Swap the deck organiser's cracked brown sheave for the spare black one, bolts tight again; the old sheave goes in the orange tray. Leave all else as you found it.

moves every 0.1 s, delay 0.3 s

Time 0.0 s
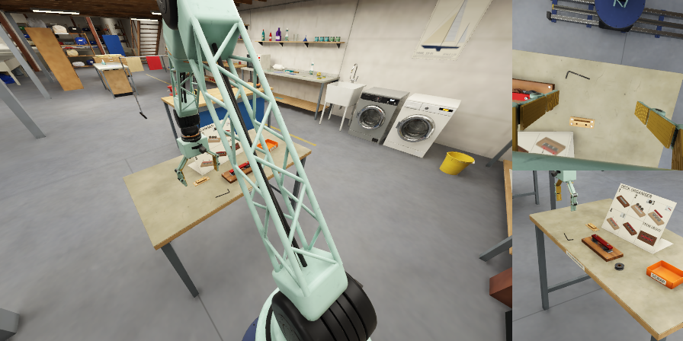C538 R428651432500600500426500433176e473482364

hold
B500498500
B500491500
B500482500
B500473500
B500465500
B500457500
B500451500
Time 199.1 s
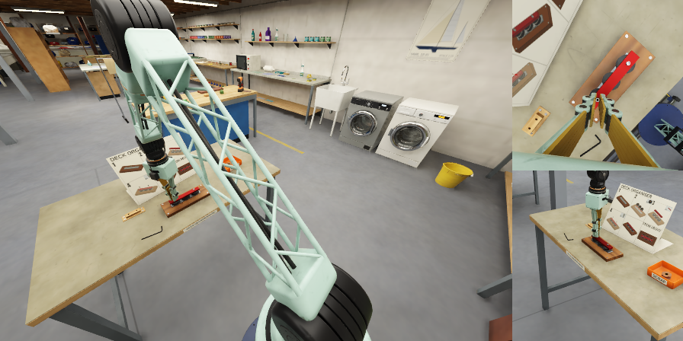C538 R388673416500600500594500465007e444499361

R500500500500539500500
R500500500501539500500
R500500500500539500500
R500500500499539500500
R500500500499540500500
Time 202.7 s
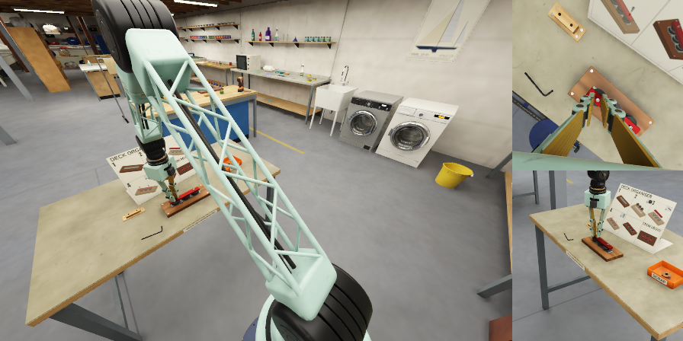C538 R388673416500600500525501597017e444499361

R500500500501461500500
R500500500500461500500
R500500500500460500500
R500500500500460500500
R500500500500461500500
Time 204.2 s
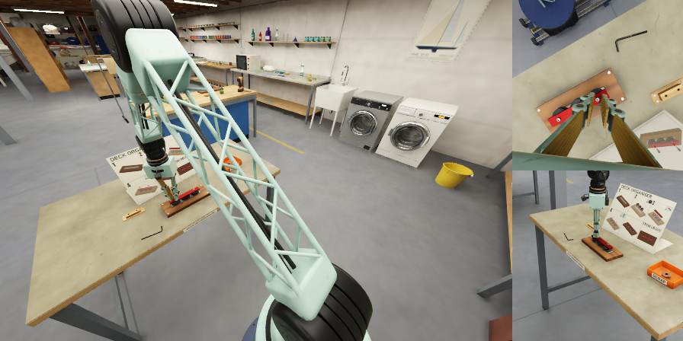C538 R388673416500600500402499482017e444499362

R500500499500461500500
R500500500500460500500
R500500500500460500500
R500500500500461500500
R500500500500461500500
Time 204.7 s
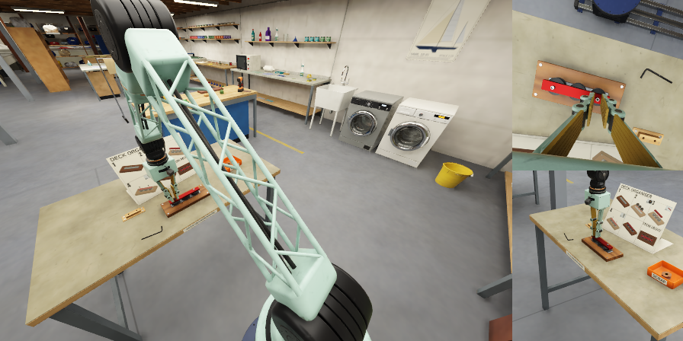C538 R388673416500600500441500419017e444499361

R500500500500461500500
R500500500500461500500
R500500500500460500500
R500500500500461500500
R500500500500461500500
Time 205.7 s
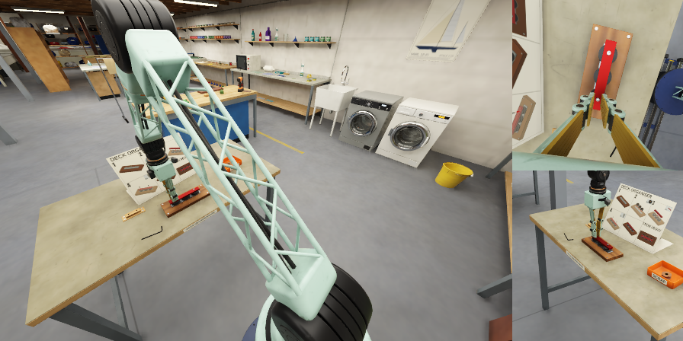C538 R388673416500600500578500438017e444499361

R500500500500461500500
R500500500500470501500
R500500500500481501500
R500500500500490500500
hold
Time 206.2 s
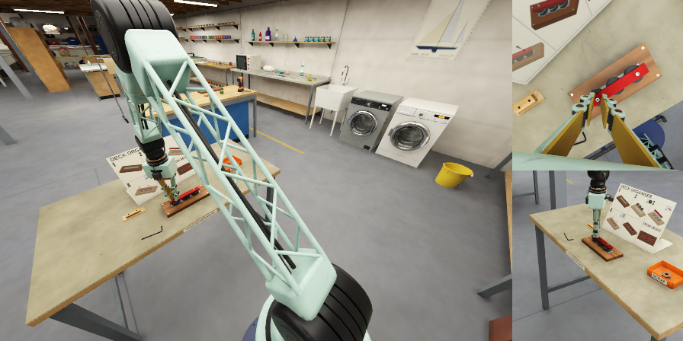C538 R388673416500600500600500509017e444499361

hold
R500500500500501500483
R500500500
hold
hold
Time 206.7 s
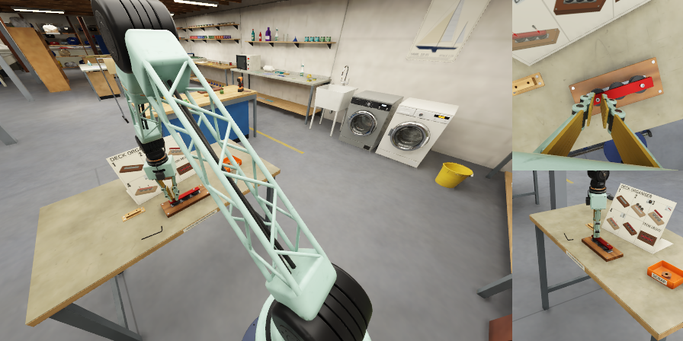C538 R388673416500600500596500527017e444499361

hold
hold
R500500500500517500500
R500500500500534500500
R500500500500539500500
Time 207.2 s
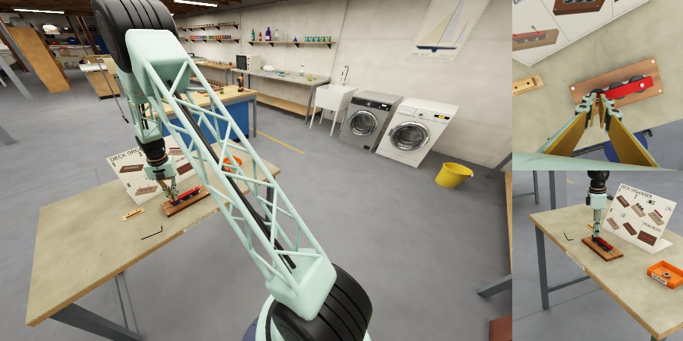C538 R388673416500600500596500527007e444499361

R500500500500539500500
R500500500500539500500
R500500500500539500500
R500500500500539500500
R500500500500540500500
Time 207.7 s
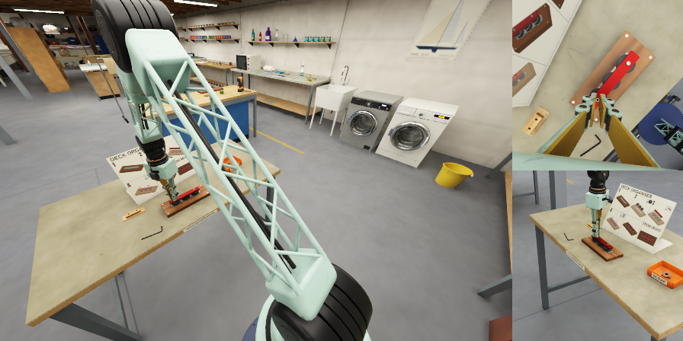C538 R388673416500600500593500464007e444499361

R500500500500540500500
R500500500500539500500
R500500500500539500500
R500500500499540500500
R500500500499539500500
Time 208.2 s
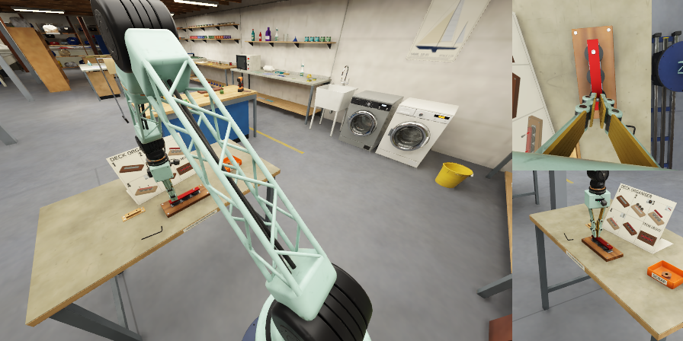C538 R388673416500600500543500410007e444499361

R500500500500539500500
R500500500501539500500
R500500500500539500500
R500500500499540500500
R500500500499539500500
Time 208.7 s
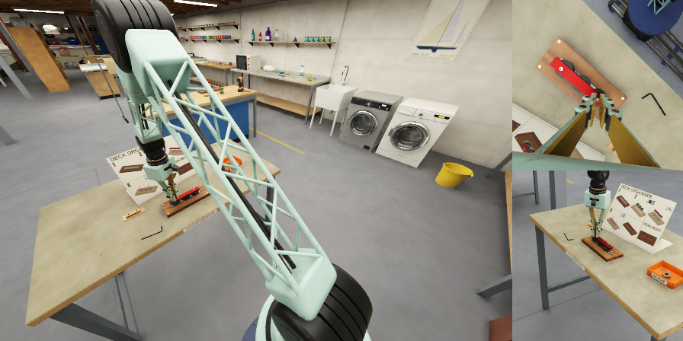C538 R388673416500600500468500405007e444499362

R500500500500539500500
R500500500501539500500
R500500500500540500500
R500500500500540500500
R500500500500539500500
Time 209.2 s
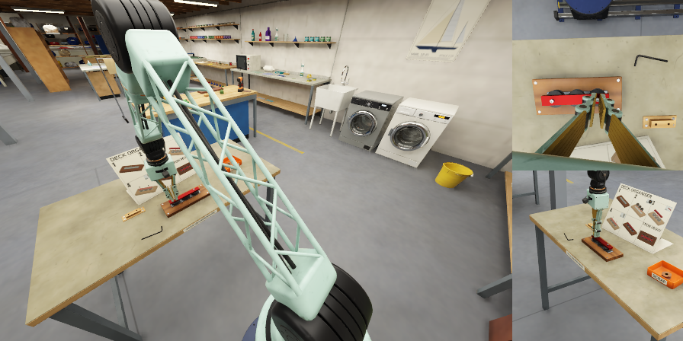C538 R388673416500600500412500453007e444500362

R500500500500539500500
R500500500500539500500
R500500500500540501500
R500500500500540501500
R500500500500539500500
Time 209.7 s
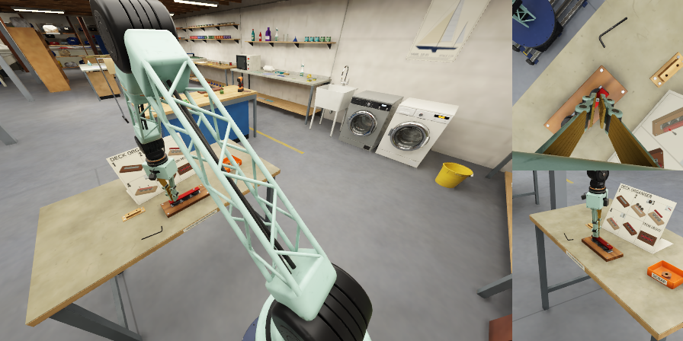C538 R388673415500600500404500527007e444499361

R500500500499539499500
R500500500500539500500
R500500500500539501500
R500500500500539501500
R500500500499540499500
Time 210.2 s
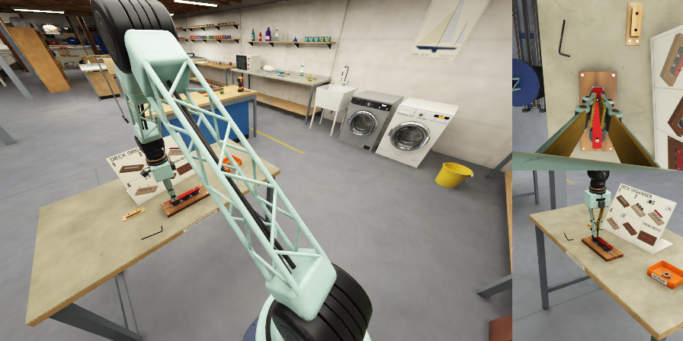C538 R388673416501600500449501586007e444500361

R500500500500535499500
R500500500501524500500
R500500500500513501510
R500500500499505500509
hold
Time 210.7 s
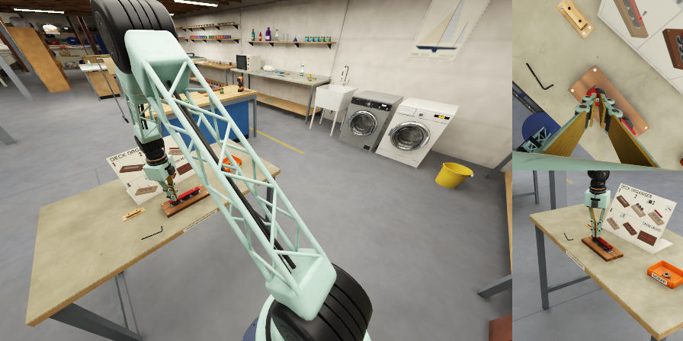C538 R388673416501600500517500598007e444500361

hold
R500501500500492500500
R500500500500476500500
R500500500500464500500
R500500500500461500500
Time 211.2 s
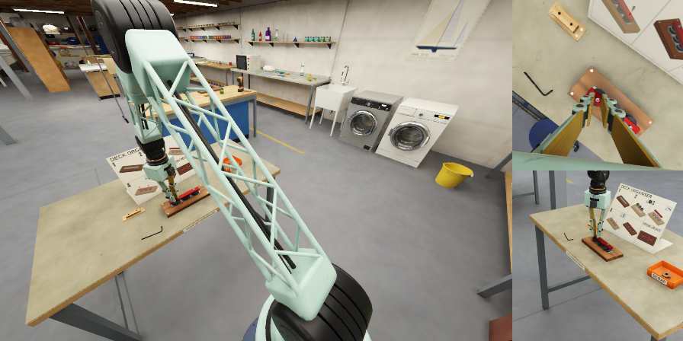C538 R388673416500600500523500597017e444500361

R500500500500460500500
R500500500500460500500
R500500500500461500500
R500500500500461500500
R500500500500460500500
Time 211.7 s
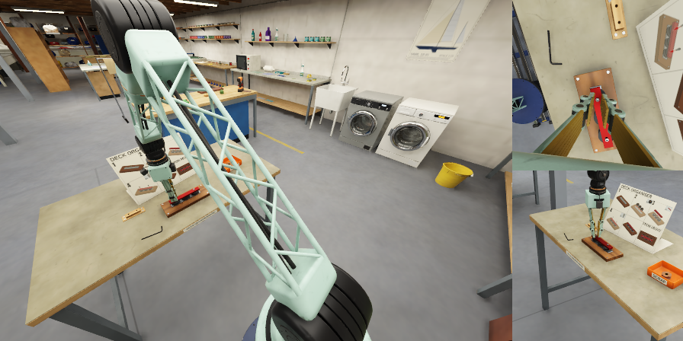C538 R388673416500600500456500590017e444500361

R500500500500460500500
R500500500500461500500
R500500500500461500500
R500500500500461500500
R500500500500461500500
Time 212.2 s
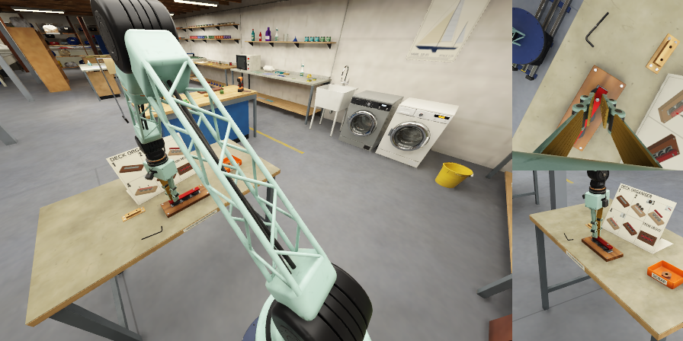C538 R388673416500600500406500535017e444500361

R500500500500461500500
R500500500500461500500
R500500500500460500500
R500500500500460500500
R500500500500461500500
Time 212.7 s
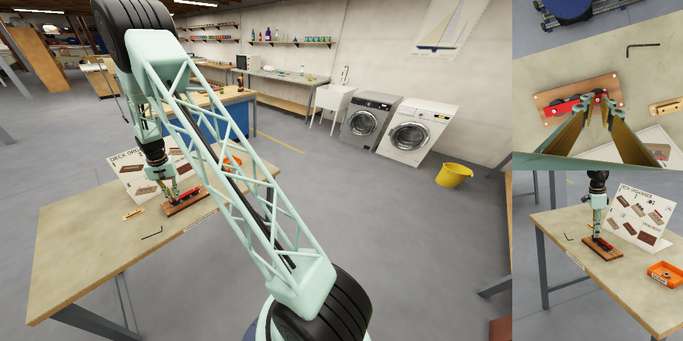C538 R388673416500600500408500461017e444499361

R500500500500461500500
R500500500500460500500
R500500500500461500500
R500500500500461500500
R500500500500461500500
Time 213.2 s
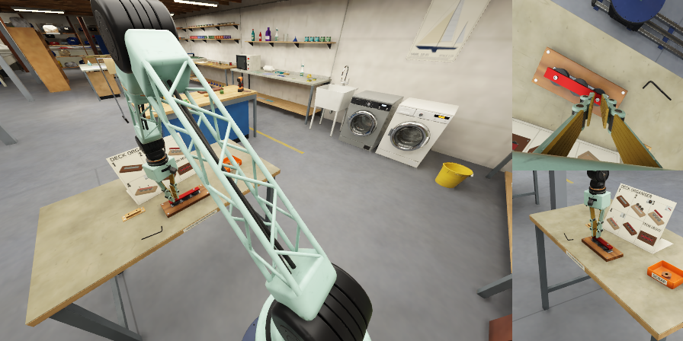C538 R388673416500600500461500408017e444499361

R500500500500460500500
R500500500500461500500
R500500500500461500500
R500500500500461500500
R500500500500460500500
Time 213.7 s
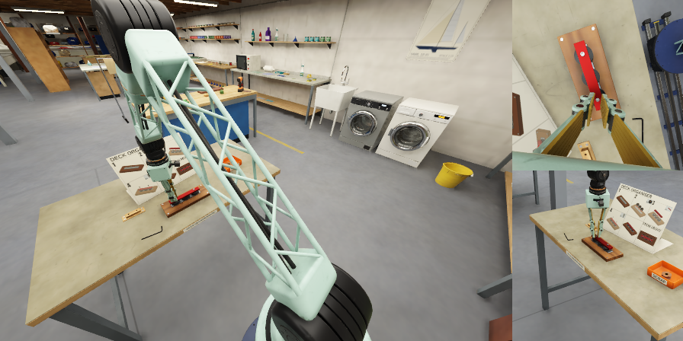C538 R388673416500600500536500407017e444499361

R500500500500460500500
R500500500500461500500
R500500500500461500500
R500500500500461500500
R500500500500462500500
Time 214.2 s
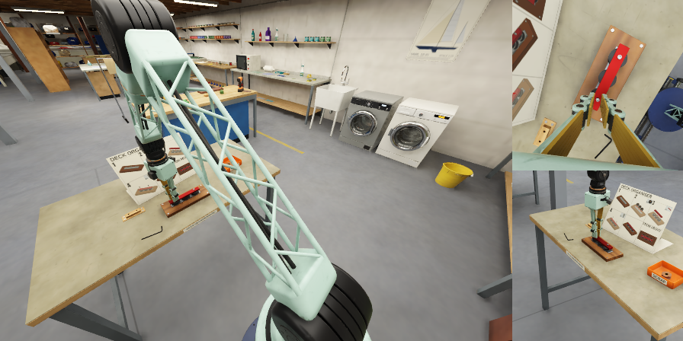C538 R388673416500600500590500457017e444500361

R500500500500470500500
R500500500500480500500
R500500500500490500500
hold
hold
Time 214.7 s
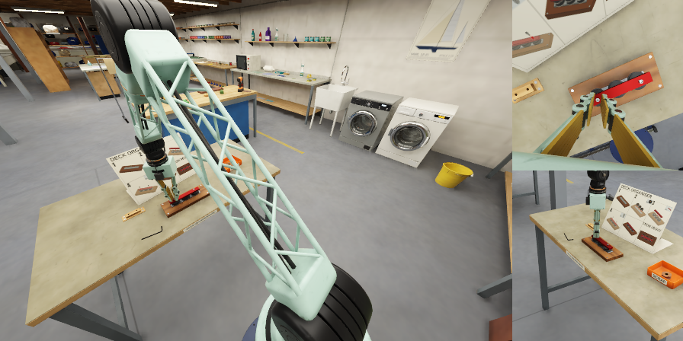C538 R388673416500600500598500522017e444500361

R500500500500501500483
hold
hold
hold
hold
hold
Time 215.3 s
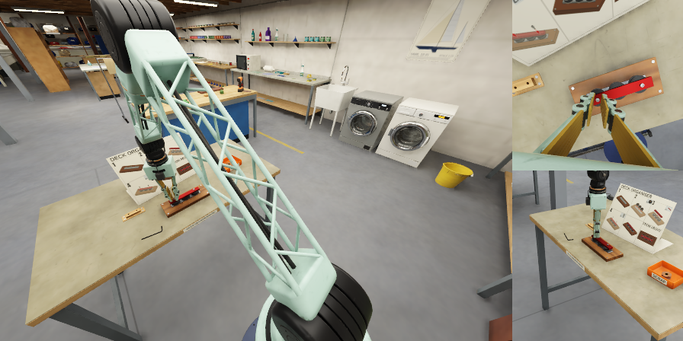C538 R388673416500600500596500527017e444500361

hold
hold
R500500500500516500500
R500500500500533500500
R500500500500539500500
R500500500500540500500
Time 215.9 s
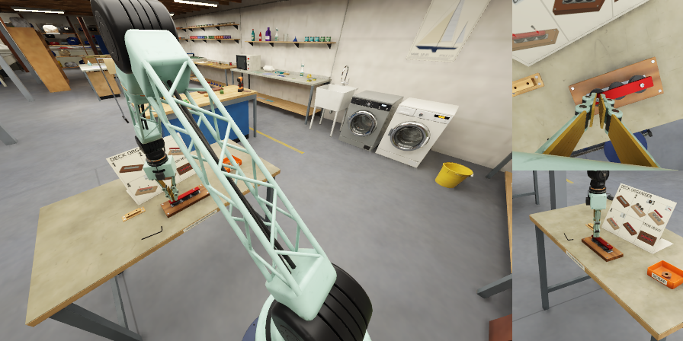C538 R388673416500600500597500524007e444500361

R500500500500540500500
R500500500500539500500
R500500500500539500500
R500500500500539500500
R500500500500539500500
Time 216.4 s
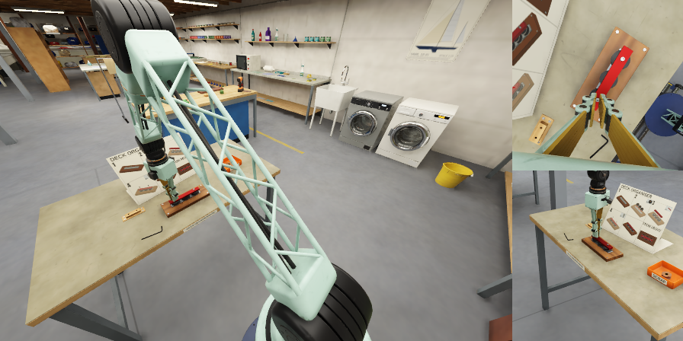C538 R388673416500600500587500451007e444500361

R500500500500539500500
R500500500500539500500
R500500500500539500500
R500500500500539500500
R500500500500539500500
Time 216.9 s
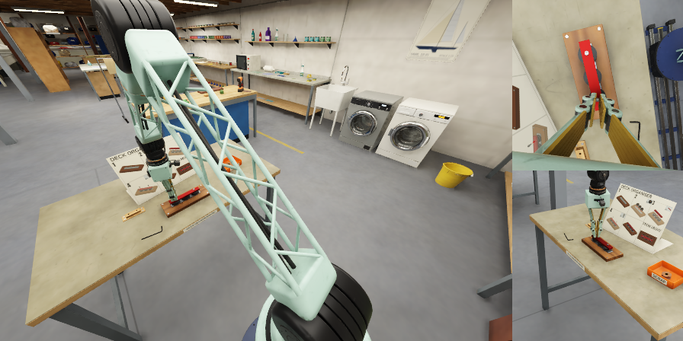C538 R388673416500600500530500404007e444500361

R500500500500539500500
R500500500500540500500
R500500500500539500500
R500500500500539500500
R500500500500539500500
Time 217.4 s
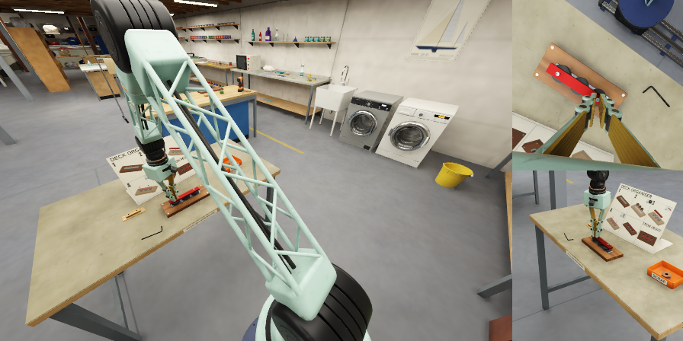C538 R388673416500600500456500410007e444499361

R500500500500539501500
R500500500500539501500
R500500501500539500500
R500500501499539499500
R500500500500539500500
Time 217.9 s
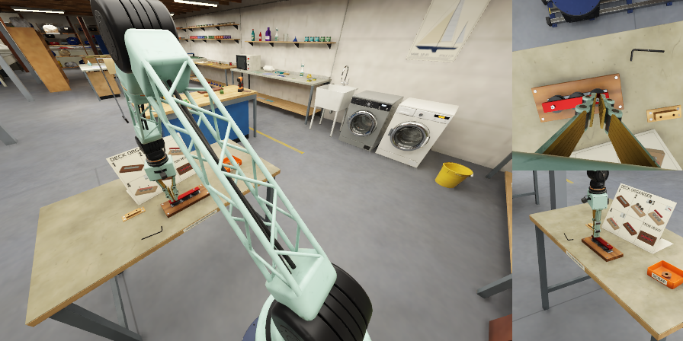C538 R388673416499600500406500465007e444499361

R500500500501539501500
R500500500501539501500
R500500501499539500500
R500500501499539500500
R500500500500539500500
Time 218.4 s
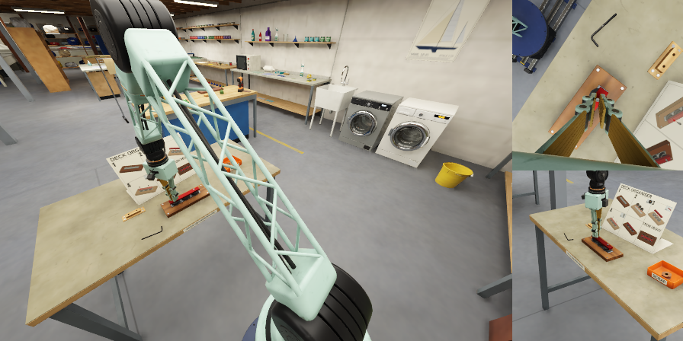C538 R388673416499600501408499539007e444499361

R500500500500539500500
R500500500500540500500
R500500500500540500500
R500500500500539500500
R500500500500539500500
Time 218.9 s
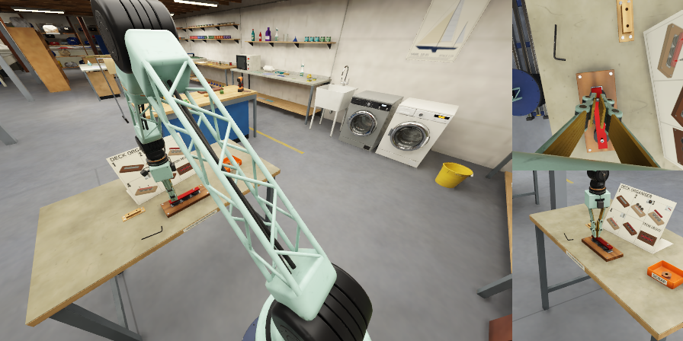C538 R388673416500600500460500592007e444499361

R500500500500537500500
R500500500500532500500
R500500500500522500511
R500500500500510500500
hold
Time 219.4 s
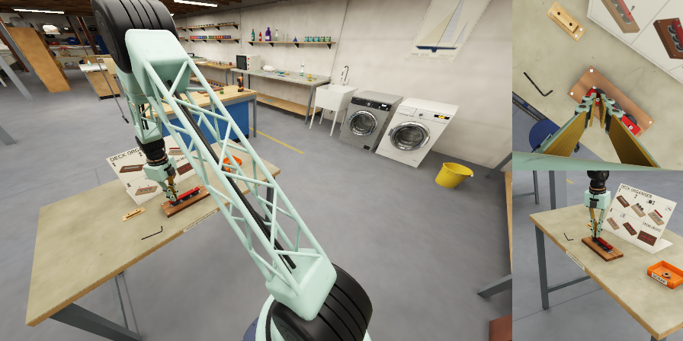C538 R388673416500600500531500595008e444499361

hold
hold
hold
R499492499500497500494
R498484496500492500500
R497486491500481500500
